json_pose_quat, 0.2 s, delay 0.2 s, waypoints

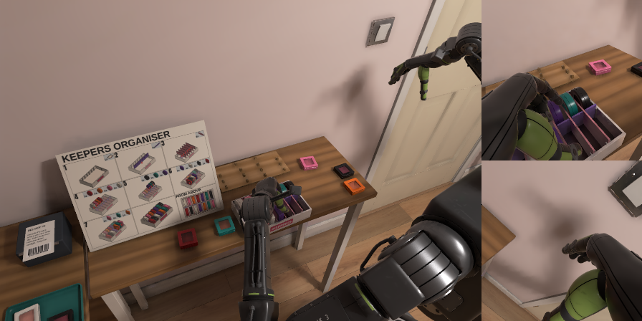R 450 -332 1077, 0 0 -100, 100 0 0, 96, tips 15 -12 123, 21 106 124, 4 106 125, -13 107 122, -28 104 102. L 436 174 869, -5 -55 -83, -93 34 -16, 40, tips 15 -9 124, 15 -85 126, 7 -43 74, -10 -39 65, -21 -39 59. Base. Camera -24 613 1621, 61 -39 -69, -54 -84 -1
{"right": {"position": [0.450, -0.332, 1.077], "rotation": [0.001, -0.707, -0.707, 0.001], "gripper": 0.096, "thumb": [0.015, -0.012, 0.123], "index": [0.021, 0.106, 0.124], "middle": [0.004, 0.106, 0.125], "ring": [-0.013, 0.107, 0.122], "little": [-0.028, 0.104, 0.102]}, "left": {"position": [0.436, 0.174, 0.869], "rotation": [0.182, 0.530, -0.797, 0.225], "gripper": 0.040, "thumb": [0.015, -0.009, 0.124], "index": [0.015, -0.085, 0.126], "middle": [0.007, -0.043, 0.074], "ring": [-0.010, -0.039, 0.065], "little": [-0.021, -0.039, 0.059]}, "base": [0.000, 0.000, 0.000]}

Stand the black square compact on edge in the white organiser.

{"right": {"position": [0.450, -0.332, 1.078], "rotation": [0.000, -0.707, -0.707, 0.000]}, "left": {"position": [0.440, 0.115, 0.862], "rotation": [0.080, 0.440, -0.872, 0.200], "gripper": 0.043, "thumb": [0.015, -0.007, 0.124], "index": [0.015, -0.086, 0.126], "ring": [-0.010, -0.040, 0.066]}, "base": [0.000, -0.001, 0.000]}
